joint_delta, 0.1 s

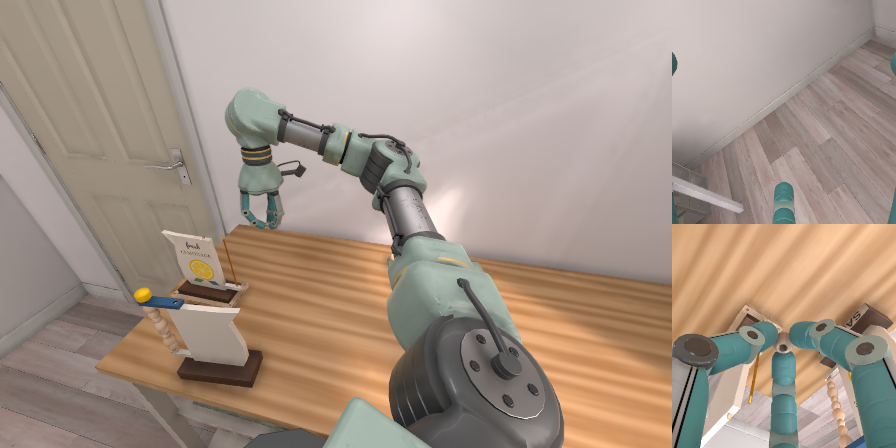R joints 104 59 -85 87 148 -136 -37, 496 -411 1043, 0 0 -100, -46 89 0, 12, tips 0 -14 147, 11 6 147, -13 7 146. L joints 4 70 62 133 -138 107 -95, 379 487 1234, 97 4 -25, 6 -100 4, 142, tips 0 82 147, 71 -41 147, -71 -41 147. Torso joints 316. Base. Head -56 33. Camera 74 -74 1371, 47 -70 -54, -83 -56 0

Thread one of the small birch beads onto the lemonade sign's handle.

R495480502480494503498488t500502499i497499499m503499499 L500500500500500499500500 B500500500
